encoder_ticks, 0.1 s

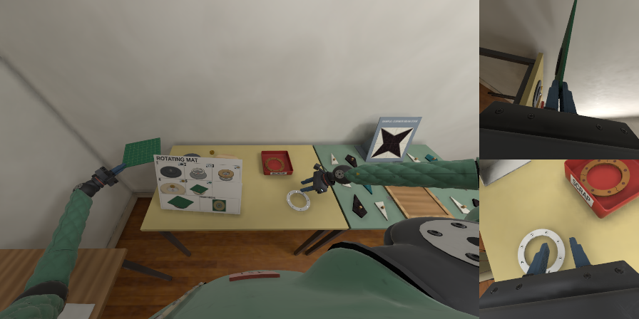R joints 51 88 -97 116 -74 18 -55, 505 -474 65, 33 52 -79, 84 -55 -1, 41. L joints 20 34 -7 61 129 -60 -10, 880 488 88, 65 -76 0, 0 -1 100, 5. Torso joints 857. Base. Head -14 48. Camera 137 -21 814, 64 -16 -75, -25 -97 0
2625,3045,944,3362,1204,2252,1417,41,2278,2431,1965,2739,3518,1363,1936,5,857,0,0,2048,1885,2595

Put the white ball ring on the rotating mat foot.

2621,3039,941,3358,1201,2243,1416,41,2278,2428,1969,2736,3523,1359,1929,0,857,0,0,2048,1885,2594
